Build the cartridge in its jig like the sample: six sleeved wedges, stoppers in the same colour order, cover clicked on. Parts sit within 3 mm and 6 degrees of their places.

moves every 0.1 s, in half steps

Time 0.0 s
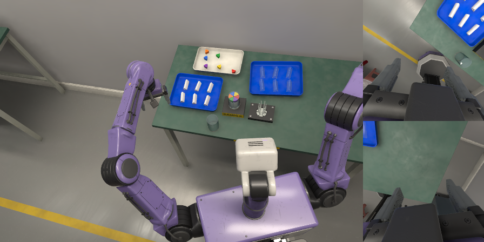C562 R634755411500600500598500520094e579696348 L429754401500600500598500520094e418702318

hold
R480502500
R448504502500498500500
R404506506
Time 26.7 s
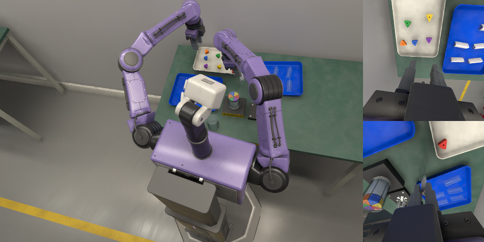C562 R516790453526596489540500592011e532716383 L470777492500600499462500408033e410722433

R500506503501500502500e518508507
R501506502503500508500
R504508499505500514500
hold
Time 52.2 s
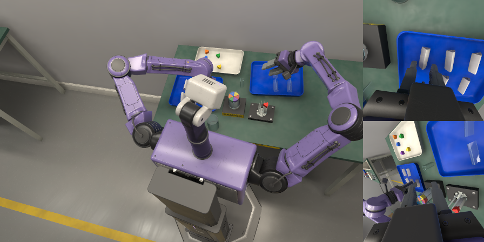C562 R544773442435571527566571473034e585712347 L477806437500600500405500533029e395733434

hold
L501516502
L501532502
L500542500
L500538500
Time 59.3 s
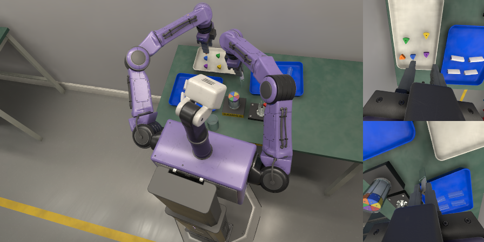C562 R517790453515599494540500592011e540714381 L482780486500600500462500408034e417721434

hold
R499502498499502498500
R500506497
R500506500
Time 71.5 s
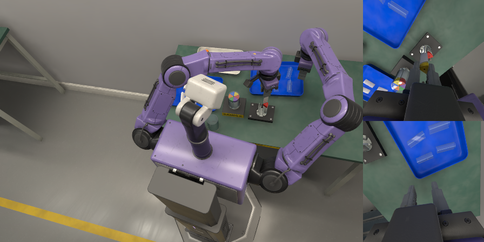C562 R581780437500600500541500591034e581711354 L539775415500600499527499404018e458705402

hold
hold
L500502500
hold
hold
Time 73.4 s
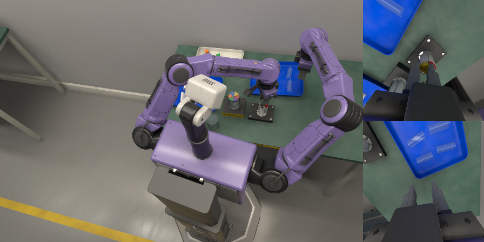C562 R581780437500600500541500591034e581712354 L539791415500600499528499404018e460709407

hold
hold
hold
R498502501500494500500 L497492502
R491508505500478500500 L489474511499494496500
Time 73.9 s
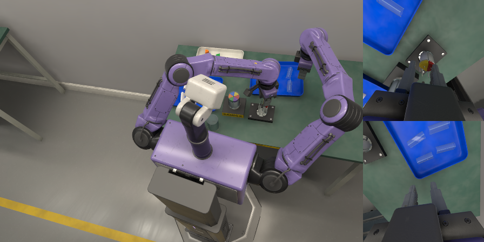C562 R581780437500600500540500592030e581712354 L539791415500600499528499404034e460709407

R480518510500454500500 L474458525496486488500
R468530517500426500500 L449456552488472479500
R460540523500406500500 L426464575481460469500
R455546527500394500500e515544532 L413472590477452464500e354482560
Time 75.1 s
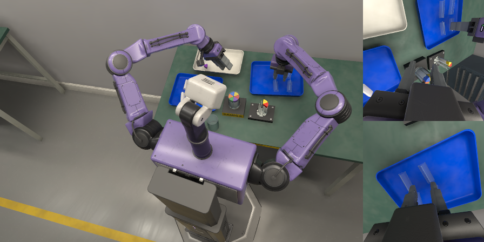C562 R561801449500600499405501531030e584731370 L501775455556579476567440456034e400715426

R477546513501444502500 L441482561469474483500
R489532506 L465488537481486489500
hold
L497498502
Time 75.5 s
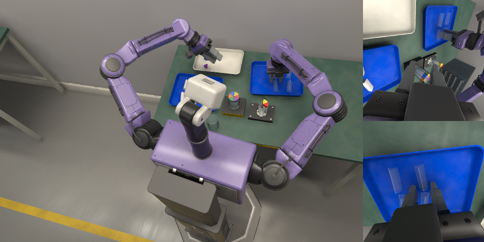C562 R558807450500600499400500507030e584736372 L493773463565571473565429473034e393720426

hold
hold
R502514499502500499500
R503528498
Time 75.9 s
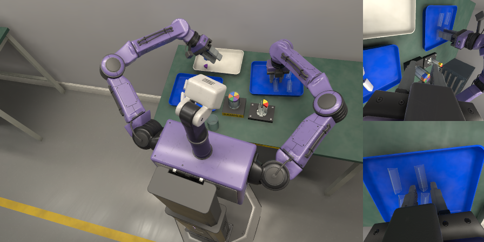C562 R558808450500600500400500507030e584736372 L493773463565571473565429473034e393720426

R502538496
R500536497
R500526497
R500512500
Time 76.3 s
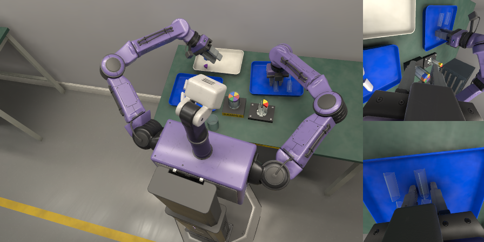C562 R558814450500600500400500507030e584738373 L493773463565571473565429473034e393720426

hold
hold
R500500500500500500486
hold
hold
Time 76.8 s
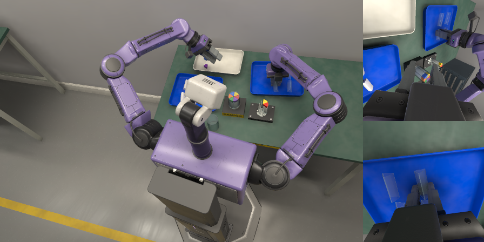C562 R558814450500600500400500507020e584738373 L493773463565571473565429473034e393720426

hold
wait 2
R497468500
R493438501501508504500
R474420502504536515500e502468483
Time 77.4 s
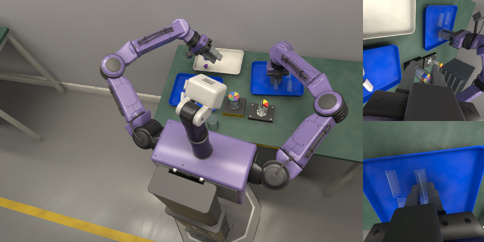C562 R557808450499600501400499510021e584736372 L493773463565571473565429473034e393720426

R451426502505570529500e507470477
R433442502503596540500e510476474
R424454503500608548500
R420464504492610555500
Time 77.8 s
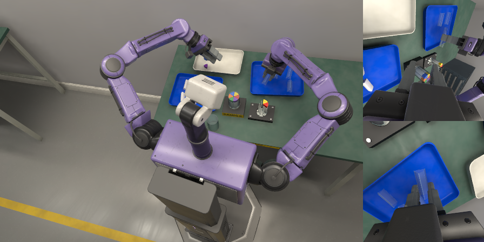C562 R546798451479597509423478559021e585731368 L493773463565571473565429473034e393720426

R418464505485610559500
R418464505477608561500
R420464504471606563500 L504500499
R420462504463602567500 L523496490
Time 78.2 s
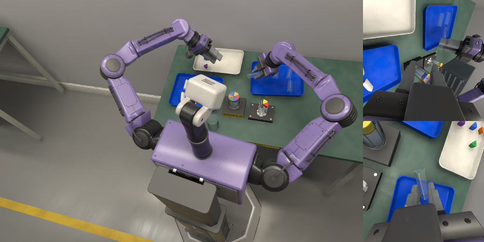C562 R532792451454587519484471594021e587729364 L494773463565571473565429473034e393720426

R422462504459596567500e513500485 L545492480
R434468503461580561500 L574492468501500502500
R448474502465562550500 L592496462
R468484502477538533500 L590514463
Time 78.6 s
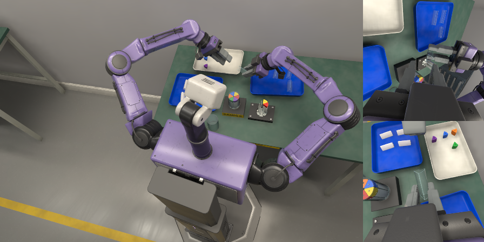C562 R521787452437573526534496594021e588728362 L506772458565571473566430472034e400717428

L575530470
L556540477
L541536484
L523526490
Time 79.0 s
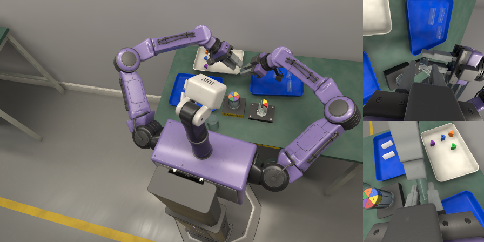C562 R520786452435571527538500592021e589728362 L516778454565571473566430472034e408717430

L511512494
hold
hold
hold
L500500500500500500481
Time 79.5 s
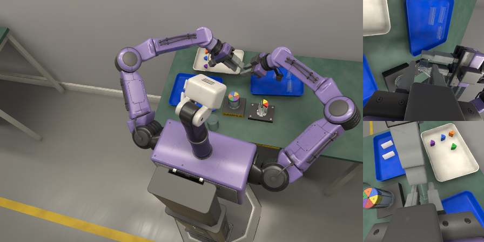C562 R520786452435571527538500592021e589728362 L516779453565571473565430472034e409717430

hold
hold
hold
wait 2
R500500500500500500513
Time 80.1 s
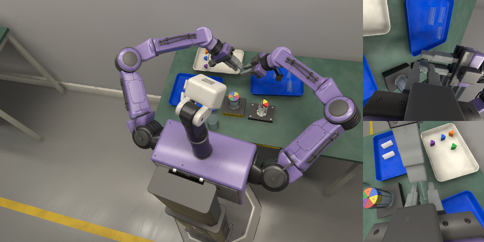C562 R520786452435571527538500592021e589728362 L516779453565571473565430472018e409717430

hold
hold
hold
R508492497 L500504500510506503500
R520478490 L502510499523520507500
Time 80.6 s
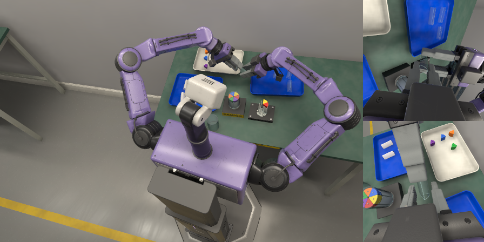C562 R521786452435571527538500592034e589728362 L516779453565572473565430471018e410717430

R536464485491510505500 L503520498543540513500
R547458479476528511500 L505530496560562519500e548488496
R551462478456546519500 L506536495570580524500
R547470479444560523500 L505538496570592529500
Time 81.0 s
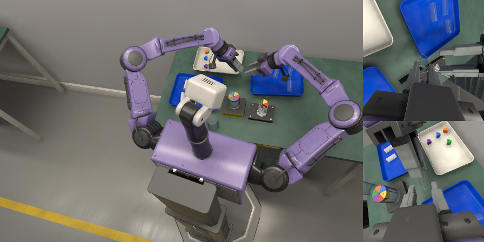C562 R527780449435571527550513586034e591726356 L517783453550584479556451433018e417715429

R542478483437568526500 L504538495565598531500
R541482484434570526500 L504538495559600533500
R541484484432572527500 L502538496550598535500
R539484482432572527500 L503538498541596537500
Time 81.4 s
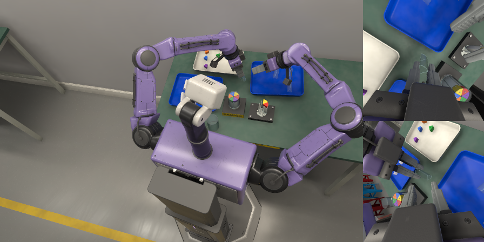C562 R535777446435571527573548548034e590720351 L517790452523597491511488401018e429714428

R539484482434572529500 L503544498531586537500
R538484483435570527500 L503554498522572531500e562528502
R535486486441562525500 L502556499514550522500e546530507
R527488489452550520500 L500552500507528512500
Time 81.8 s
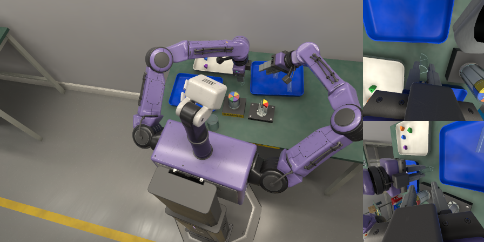C562 R541774443434570527572569495034e588715347 L518798452502600500468501405018e440718428

R518492491467536513500 L498538501
R509496495482520506500
R503498498
hold
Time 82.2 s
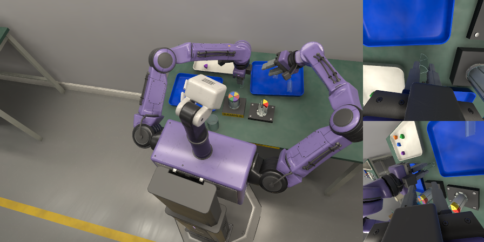C562 R544773442435570528565571473034e587713346 L518803452500600501463501407018e442720429

hold
L500500500500500500511
hold
hold
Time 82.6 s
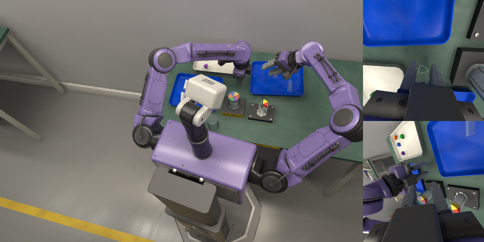C562 R544773442435571527565571473034e587713346 L518803452500600501463501407029e442720429

hold
L499496498
L494474499500504500500
L486452501500512500500
L456456506500538500500
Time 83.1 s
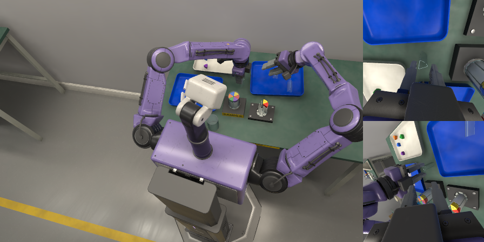C562 R544773442435571527565571473034e587713346 L517799452500600501459501409029e441719428

L425478510500566500500
L400500514498586501500e392516531
L391512516498594501500e383528532
L388514516498596501500e382538528
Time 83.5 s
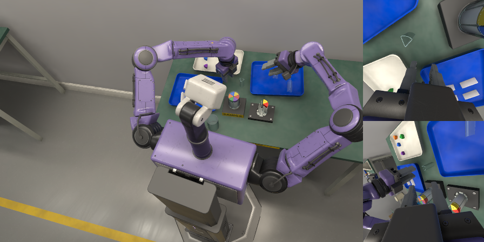C562 R544773442435571527565571473034e587713346 L500798454501600501421501439029e425720432

L390514515498596501500e384542520
L390516515498596501500
L390516515498596501500
L388518516500596503500
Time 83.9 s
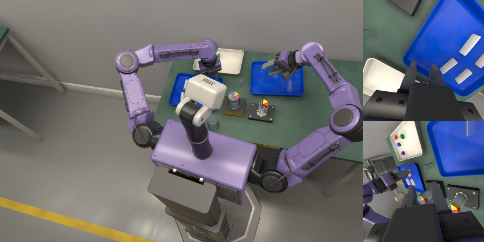C562 R544773442435570527565571473034e587713346 L482801457501600500400501490029e405727435

L393520515500594503500
L413526512498576501500
L438532508498556501500
L465528504500532500500
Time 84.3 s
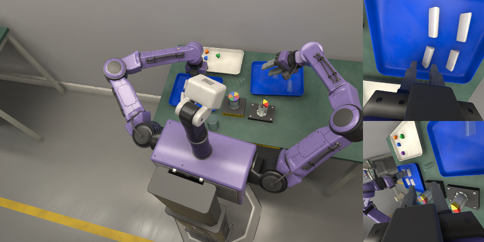C562 R543773442435571527565571473034e587713346 L467805459500600500406501533029e390734433

hold
hold
hold
hold
L500516500e501512504
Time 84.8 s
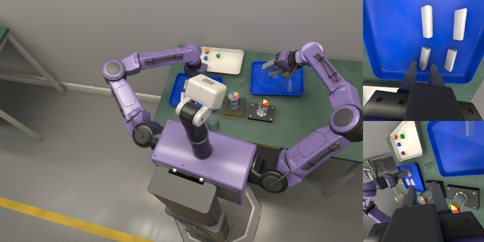C562 R544773442435571527565571473034e587713346 L466806459501600500407501536029e388736432

L500530500498500501500e503516508
L500538500e503516508
L500536500e505512506
L500524500e504510505
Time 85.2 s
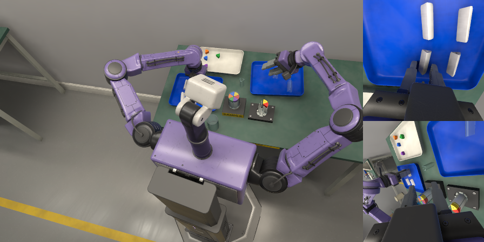C562 R544773442435571527565571473034e587713346 L467812459500600499407500536029e389738434

hold
hold
hold
L500500500500500500482
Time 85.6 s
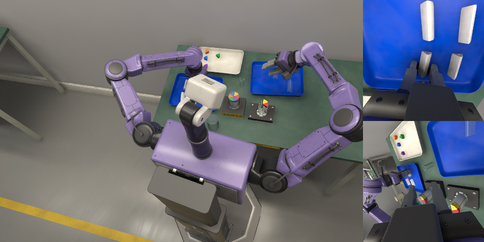C562 R544773442435571527565571473034e587713346 L466813459500600499407500536029e389739434

hold
hold
hold
hold
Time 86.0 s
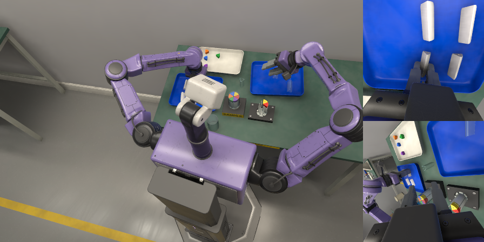C562 R544773442435571527565571473034e587713346 L466813459500600499407500536016e389739434

hold
hold
L501470502
L507440499500494497500
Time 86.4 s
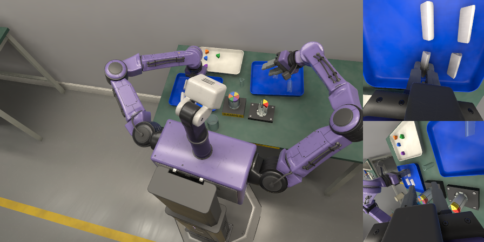C562 R544773442435571527565571473034e587713346 L467811459500600499407500536015e389739434

L535422496495470486500
L564424491486444475500
L590440489475422468500e524482504
L604452487469412466500e526490508
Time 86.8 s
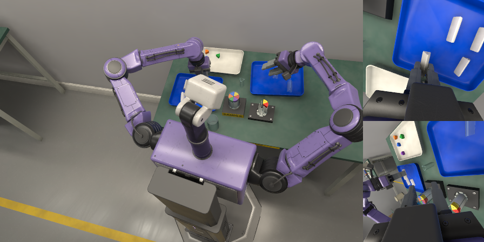C562 R544773442435571527565571473034e587713346 L477799458515599493401515504015e391734433

L609460487461408467500e529496511
L610462485456408466500
L610462485450410468500
R497498500 L610464485444412470500
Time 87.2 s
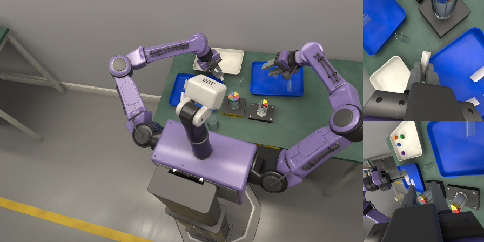C562 R544773442435571527565571473034e587713346 L493793456536592484415526455015e396733435

R479498509 L609462487438414472500
R453496518 L605462489435420475500
R425496530 L591466490438432479500
R405500538 L572474492449448484500
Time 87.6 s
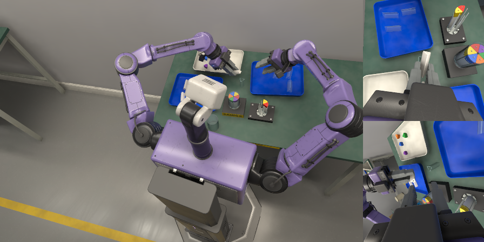C562 R535772445435571527565571473034e584712349 L513786453560576474453508412015e402733437

R408516538 L545484496467468490500
R422532530 L523492497
R443540521
R459536516
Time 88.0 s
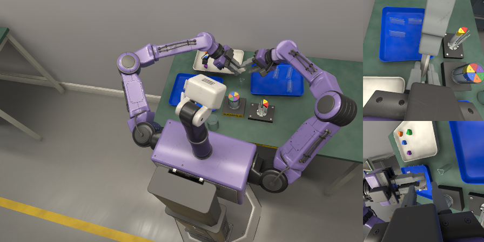C562 R523777451435571527565571473034e578711358 L517785453565571473462500408015e404733437

R476524508
R488512504
hold
hold
hold
